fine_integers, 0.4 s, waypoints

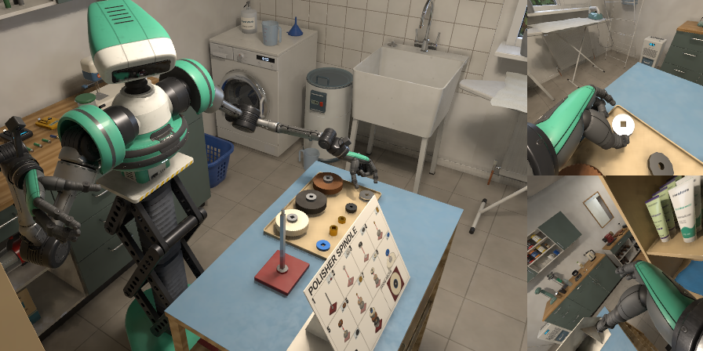R 342 -460 518, 81 49 -32, 51 -86 -3, 96, tips 15 -12 123, 21 106 124, 4 106 125, -13 107 122, -28 104 102. L 580 499 67, 48 -32 -81, -55 -83 0, 45, tips 15 -6 124, 16 -87 125, 6 -44 74, -10 -40 66, -22 -39 60. Base. Camera 1018 -836 1076, -45 68 -58, 84 55 -2
34204,-46040,51814,-22319,-5852,-15933,9600,1495,-1203,12307,2111,10564,12424,395,10633,12533,-1255,10668,12163,-2814,10436,10223,57981,49928,6691,27155,-8155,8675,4465,1526,-573,12435,1551,-8718,12537,596,-4358,7393,-1003,-4016,6631,-2169,-3907,5980,0,0,0

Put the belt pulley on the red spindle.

34208,-46054,51814,-22320,-5851,-15932,9600,1492,-1200,12307,2112,10562,12425,393,10631,12533,-1256,10666,12164,-2815,10434,10224,57748,50443,4930,27186,-8137,8681,4488,1529,-563,12433,1554,-8736,12536,596,-4284,7453,-1009,-3996,6685,-2149,-3914,5975,0,-5,-3
